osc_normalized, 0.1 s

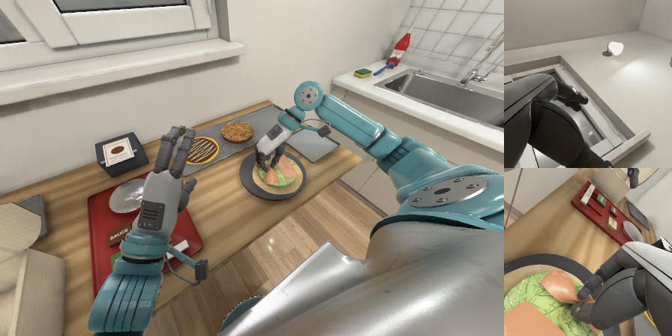R 420 -284 53, -1 0 -100, 16 99 0, 2, tips 15 34 124, 16 57 125, 7 44 68. L 413 -72 209, 75 -64 -20, -8 22 -97, 96, tips 15 12 123, 21 -106 124, 4 -106 125. Base. Head -34 49. Camera 160 -44 444, 55 -37 -75, -56 -83 0

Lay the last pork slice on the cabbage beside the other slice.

[-0.001, 0.001, 0.017, 0.000, 0.000, 0.000, 0.66, -0.002, 0.006, 0.000, 0.000, 0.000, 0.000, 0.000, 0.000, 0.000, 0.000, 0.000, 0.000, 0.000, 0.000, 0.000, -1.00, 0.000, 0.000, 0.000, 0.000, 0.000, 0.000, 0.000, 0.000, 0.000, 0.000, 0.000, 0.000, 0.000, 0.000]
